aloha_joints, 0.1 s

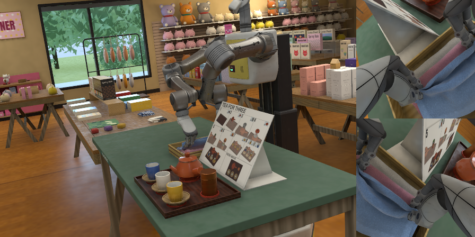R joints 77 5 -87 78 80 -62 -7, 530 184 62, 0 -38 -92, -9 92 -38, 3, tips 15 29 134, 24 48 133, 6 50 135, -11 51 132. L joints 83 46 -115 127 -117 71 10, 360 181 60, -1 -38 -93, -10 -92 37, 3, tips 16 -35 135, 26 -52 135, 8 -55 137, -12 -52 132. Torso joints 789. Base. Camera 1191 1855 593, -34 -92 -21, -92 37 -11
[1.447, 0.805, -1.999, 2.224, -2.041, 1.236, 0.173, 0.03, 0.016, -0.035, 0.135, 0.026, -0.052, 0.135, 0.008, -0.055, 0.137, -0.012, -0.052, 0.132, 1.344, 0.096, -1.511, 1.366, 1.394, -1.075, -0.119, 0.03, 0.015, 0.029, 0.134, 0.024, 0.048, 0.133, 0.006, 0.050, 0.135, -0.011, 0.051, 0.132, 0.789, 0.000, 0.000, 0.000]

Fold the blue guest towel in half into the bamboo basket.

[1.448, 0.806, -1.999, 2.223, -2.040, 1.235, 0.172, 0.00, 0.021, -0.074, 0.117, 0.020, -0.034, 0.126, 0.006, -0.043, 0.130, -0.012, -0.055, 0.132, 1.345, 0.095, -1.511, 1.365, 1.395, -1.076, -0.120, 0.00, 0.019, 0.066, 0.119, 0.020, 0.035, 0.126, 0.006, 0.043, 0.131, -0.011, 0.054, 0.132, 0.789, 0.000, 0.000, 0.000]
